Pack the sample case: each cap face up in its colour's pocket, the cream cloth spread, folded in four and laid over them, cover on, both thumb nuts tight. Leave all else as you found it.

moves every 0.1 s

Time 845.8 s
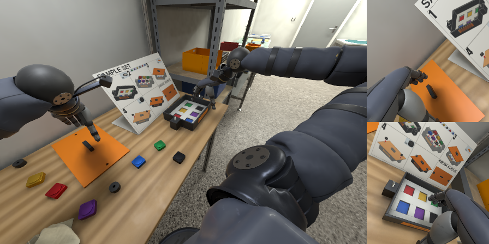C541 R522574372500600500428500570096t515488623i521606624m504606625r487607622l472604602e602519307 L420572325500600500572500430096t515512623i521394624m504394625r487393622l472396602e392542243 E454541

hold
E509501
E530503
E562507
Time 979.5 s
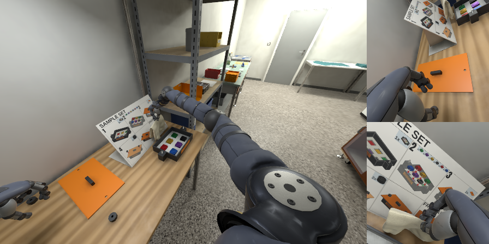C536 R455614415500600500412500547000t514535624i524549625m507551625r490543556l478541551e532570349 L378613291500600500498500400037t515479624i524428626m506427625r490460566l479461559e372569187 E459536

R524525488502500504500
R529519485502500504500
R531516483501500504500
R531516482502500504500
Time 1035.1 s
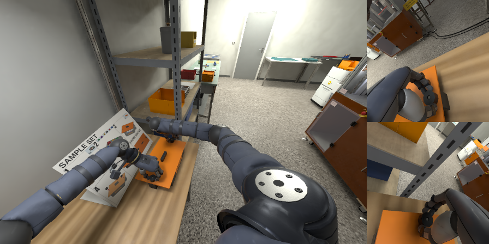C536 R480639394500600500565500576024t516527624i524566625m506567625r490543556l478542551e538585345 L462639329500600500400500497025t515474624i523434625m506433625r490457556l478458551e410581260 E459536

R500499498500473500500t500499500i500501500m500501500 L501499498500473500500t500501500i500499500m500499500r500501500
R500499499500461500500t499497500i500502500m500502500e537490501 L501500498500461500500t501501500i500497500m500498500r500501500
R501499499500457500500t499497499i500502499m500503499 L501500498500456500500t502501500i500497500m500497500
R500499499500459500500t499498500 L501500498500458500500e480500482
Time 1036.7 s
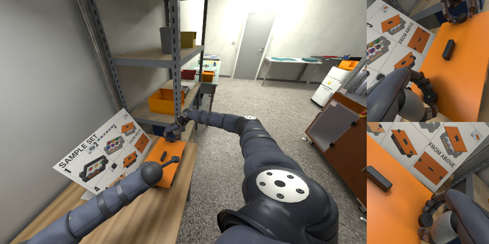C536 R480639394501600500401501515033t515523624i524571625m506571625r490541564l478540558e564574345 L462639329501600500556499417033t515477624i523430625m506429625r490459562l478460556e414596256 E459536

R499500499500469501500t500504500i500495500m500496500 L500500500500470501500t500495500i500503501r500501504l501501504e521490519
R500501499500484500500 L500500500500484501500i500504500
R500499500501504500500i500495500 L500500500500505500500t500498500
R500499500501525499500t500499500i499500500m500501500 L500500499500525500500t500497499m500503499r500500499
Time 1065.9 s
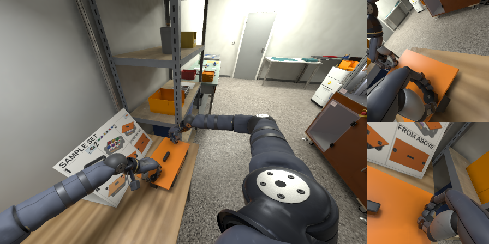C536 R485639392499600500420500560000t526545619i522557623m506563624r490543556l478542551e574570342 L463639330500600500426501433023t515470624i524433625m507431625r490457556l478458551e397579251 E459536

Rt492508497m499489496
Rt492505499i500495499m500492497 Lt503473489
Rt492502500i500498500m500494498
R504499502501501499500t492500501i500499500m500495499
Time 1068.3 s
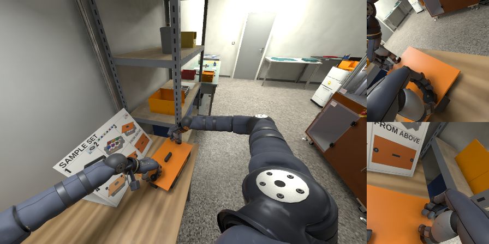C536 R485638392499600500435499576018t515528625i524562626m506562626r490541566l479540559e573571342 L463639330500600500425501434023t514469624i524433625m506431625r490457556l478458551e397579251 E459536

Rt489497499
Rt489498499
Rt490500499
Lt508472488i497518494m500516494
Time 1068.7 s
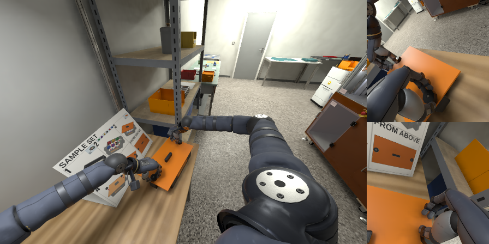C536 R485638392499600500435499576019t514527625i524562626m506562626r490541566l479540559e573571342 L463639330500600501425501434023t514469624i524433625m506431625r490457556l478458551e397579251 E459536

Rt490501499
R503500502t490502499 Lt504485495i498509497m500508497
R499495503t490503499 Lt500500501i500501500m500501500
R497487503t491494498i500509500m500509500 Lt500501500i500499500m500499500
R498478502t492488498i500514500m500515500e500490502 Lt500503500i500498500m500498500
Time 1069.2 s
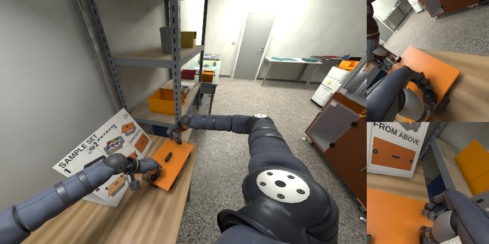C536 R484636392499600500435500576021t510528625i524564626m506564626r490541566l479540559e572570342 L463639329500600500425500434026t513471624i524431625m506429625r490457556l478458551e397579251 E459536

R503471500t496485498 Lt501503500i500497500m500497500
R507466498t506493500 Lt501511500i499492500m500493500r500501502l500501501
R513464497t509500501 L500495499i499491500m501491500r500501504l501503503
R518464495 L500487500t501508500i500496500m501495500l501502505
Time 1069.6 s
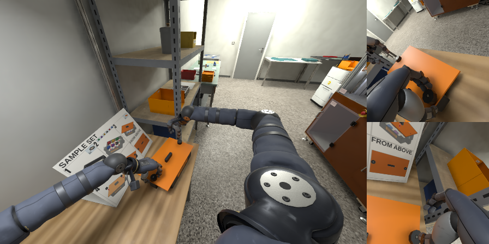C536 R487622392500600500435500576045t511515624i524576626m506577626r490541566l479540559e576565341 L462638329500600500425500434042t514479624i523423625m506422625r490458558l478460552e397578251 E459536

R519468495 L500478499500499500500m500501500r500501506l500501503e495485501
R516477496 L500473496500498500500i500502500m500504500l500500502
R510486498 L500470492500493500500r500501505l500500502
R504494499t501500500 L500468487500485500500r500500502
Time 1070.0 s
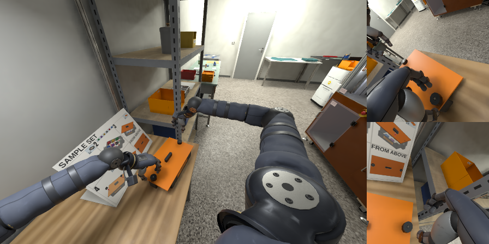C536 R493612391500600500435500576044t514517624i524576626m506577626r490541566l479540559e582561338 L462627328500600500429500430045t515483624i524423625m506423625r490459564l478461556e394571251 E459536

L500467484500480500500r500500502
L501468482500479500500l500500502
L501473484499482500500
L501481489499487500500
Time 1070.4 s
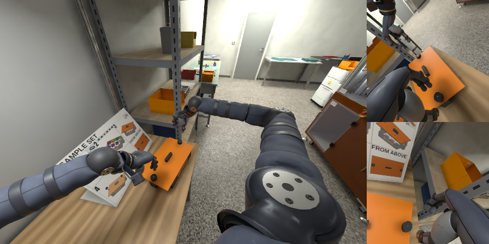C536 R493611391500600500435500576044t515517624i524576626m506577626r490541566l479540559e583561338 L463614321500600500451500413044t515483624i523423625m506423625r490459566l478461558e389563247 E459536

L500489494500493500500l501500501
L500495498500497499500
hold
hold
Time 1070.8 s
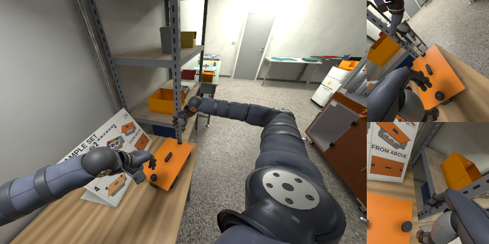C536 R493611391500600500435500576044t515517624i524576626m506577626r490541566l479540559e583561338 L463611319501600500457500409044t515483624i523423625m506423625r490459566l479461559e389562247 E459536

hold
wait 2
L500501500
hold
hold
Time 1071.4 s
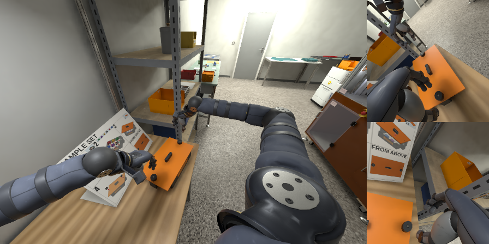C536 R493611391500600500435500576044t515517624i524576626m506577626r490541566l479540559e583561338 L463611319501600500457500410044t515483624i523423625m506423625r490459566l479461559e389562247 E459536

hold
hold
hold
hold
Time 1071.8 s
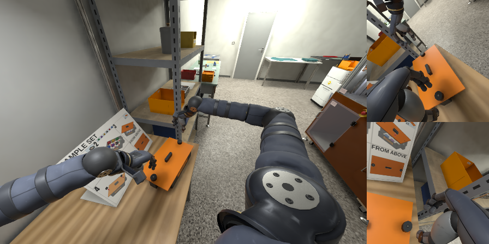C536 R493611391500600500435500576044t515517624i524576626m506577626r490541566l479540559e583561338 L463611319501600500457500410044t515483624i523423625m506423625r490459566l479461559e389562247 E459536

hold
hold
hold
hold
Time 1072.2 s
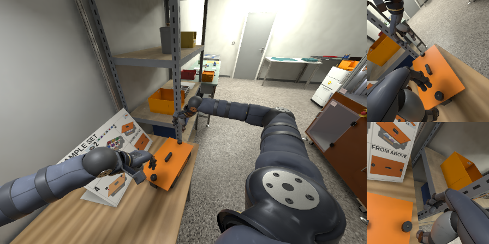C536 R493611391500600500435500576044t515517624i524576626m506577626r490541566l479540559e583561338 L463611319501600500457500410044t515483624i523423625m506423625r490459566l479461559e389562247 E459536

done
